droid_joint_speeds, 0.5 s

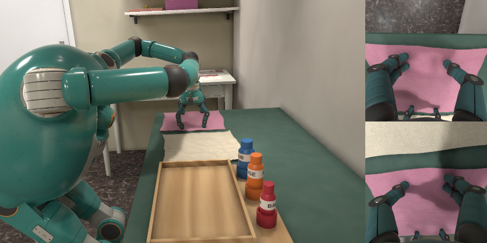R joints 121 4 -74 62 87 -90 -94, 442 207 797, 0 0 -100, -100 3 0, 70, tips 0 -44 146, 12 43 146, -12 42 146. L joints 71 102 -48 112 -83 78 31, 446 407 800, 0 -1 -100, 100 -3 0, 69, tips 0 44 146, 12 -43 147, -12 -43 147. Torso joints 349. Base. Camera 419 -942 1196, -1 95 -32, 100 0 -4

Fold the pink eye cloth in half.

[0.01, -0.01, 0.00, -0.02, 0.01, -0.01, -0.01, 0.45, 0.000, 0.000, 0.000, 0.000, 0.000, 0.000, 0.000, 0.003, 0.002, -0.01, -0.01, -0.01, 0.00, -0.02, -0.02, 0.00, 0.45, 0.000, 0.000, 0.000, 0.000, 0.000, 0.000, 0.000, 0.000, 0.000, 0.000, 0.000, 0.000, 0.000]
